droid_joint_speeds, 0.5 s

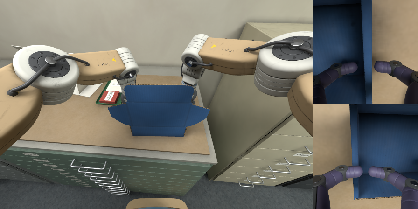R joints 100 -2 -117 52 -70 27 59, 493 -112 96, 1 8 -100, 4 100 8, 8, tips 0 -13 129, 0 12 131. L joints 97 -9 -128 43 -63 34 58, 501 107 62, 1 -5 -100, 1 100 -5, 25, tips 0 21 130, 0 -20 131. Torso joints 602. Base. Head 0 46. Camera 98 0 552, 69 0 -72, 0 -100 0

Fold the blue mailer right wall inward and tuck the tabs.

[0.00, 0.00, 0.00, 0.00, 0.00, 0.00, 0.00, 0.90, 0.000, 0.000, 0.000, 0.000, 0.000, 0.000, 0.17, 0.01, 0.08, 0.05, -0.11, 0.09, -0.01, 0.93, 0.000, -0.012, -0.002, 0.000, 0.019, -0.005, 0.000, 0.000, 0.000, 0.000, 0.00, 0.00]
